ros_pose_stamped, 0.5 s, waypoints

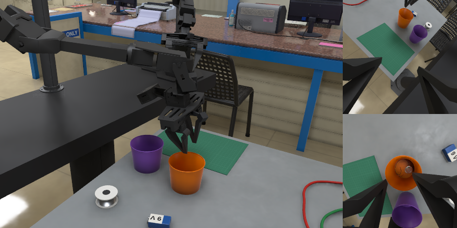R 497 -105 123, 11 11 -99, 13 -99 -9, 47. L 290 158 209, 33 -53 -78, -78 -62 9, 66. Camera 855 -665 513, -53 73 -43, 80 60 3
right_pose: {position: {x: 0.4971, y: -0.1050, z: 0.1234}, orientation: {x: -0.995, y: -0.061, z: -0.057, w: 0.051}}
right_gripper: {position: 0.0468}
left_pose: {position: {x: 0.2901, y: 0.1585, z: 0.2089}, orientation: {x: 0.856, y: -0.397, z: 0.276, w: 0.180}}
left_gripper: {position: 0.0660}

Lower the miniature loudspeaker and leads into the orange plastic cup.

right_pose: {position: {x: 0.4873, y: -0.1201, z: 0.1849}, orientation: {x: -0.985, y: -0.064, z: -0.131, w: 0.087}}
right_gripper: {position: 0.0658}
left_pose: {position: {x: 0.2899, y: 0.1586, z: 0.2091}, orientation: {x: 0.856, y: -0.398, z: 0.276, w: 0.180}}
